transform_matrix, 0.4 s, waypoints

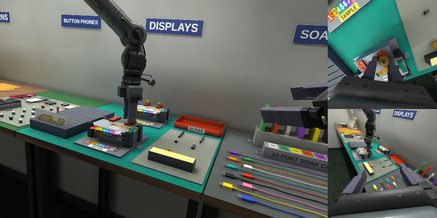R 173 -90 250, 69 68 -26, 72 -58 38, 94. L 399 340 81, 0 0 -100, -68 -73 0, 33. Base. Camera -270 28 316, 93 26 -25, 29 -95 10
right matrix: -0.106 0.720 0.685 0.173 0.451 -0.579 0.679 -0.090 0.886 0.381 -0.263 0.250; gripper: 0.094
left matrix: 0.731 -0.683 -0.003 0.399 -0.683 -0.731 0.000 0.340 -0.003 0.002 -1.000 0.081; gripper: 0.033
base: 0.000 0.000 0.000

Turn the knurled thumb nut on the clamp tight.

right matrix: -0.106 0.720 0.686 0.173 0.450 -0.580 0.679 -0.089 0.886 0.381 -0.263 0.250
left matrix: 0.730 -0.683 -0.002 0.408 -0.683 -0.730 0.002 0.321 -0.003 0.000 -1.000 0.081
